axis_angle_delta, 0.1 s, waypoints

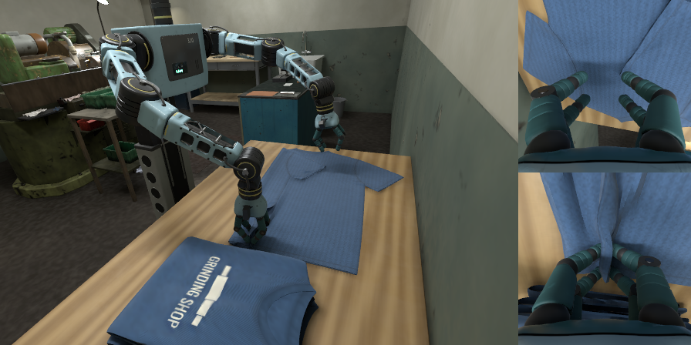R 542 -330 24, -5 -1 -100, 97 25 -5, 1, tips 19 -5 132, 19 12 132, -19 10 133, -19 -7 132. L 634 145 110, 20 1 -98, -98 -6 -20, 42, tips 19 29 131, 19 -29 131, -19 -29 131, -19 29 131. Base. Camera 858 -833 536, -43 77 -47, 89 46 -6

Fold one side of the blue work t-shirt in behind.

right position: -0.1 0.0 0.4; gripper: 0.0; thumb: 0.0 2.5 -1.5; index: 0.0 -3.7 -2.4; middle: 0.0 -3.6 -2.4; ring: 0.0 3.4 -2.4
left position: 0.0 -0.1 -0.1; gripper: 4.2; thumb: 0.0 0.0 0.0; index: 0.0 0.0 0.0; middle: 0.0 -0.1 0.0; ring: 0.0 0.1 0.0
